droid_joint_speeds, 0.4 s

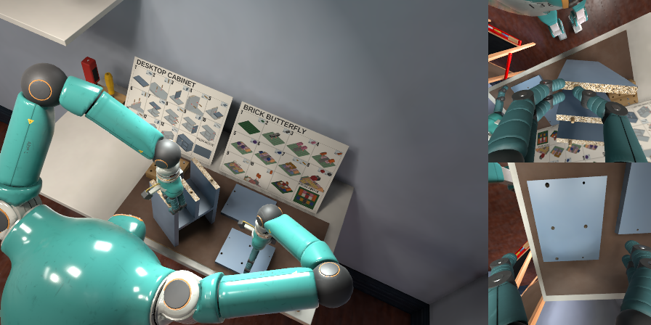R joints 117 90 -124 127 -87 58 -128, 353 -326 99, 0 0 -100, 100 1 0, 126, tips 0 -87 138, 12 86 139, -12 86 139. L joints 156 35 -111 114 -38 54 144, 288 -49 277, 0 -5 -100, 44 90 -4, 11, tips 0 13 144, 12 -15 147, -12 -14 147. Torso joints 469. Base. Camera -193 -351 1284, 58 14 -80, 41 -90 13

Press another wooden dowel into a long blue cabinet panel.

[-0.35, -0.09, 0.13, -0.04, -0.20, -0.13, 0.11, 0.00, 0.000, 0.000, 0.000, 0.000, 0.000, 0.000, 0.000, 0.000, 0.000, -0.02, 0.28, 0.32, -0.32, 0.13, 0.78, -0.77, 0.31, 0.000, 0.071, -0.012, 0.000, -0.082, 0.000, 0.000, -0.082, 0.000, 0.004, 0.000, 0.000, 0.000]
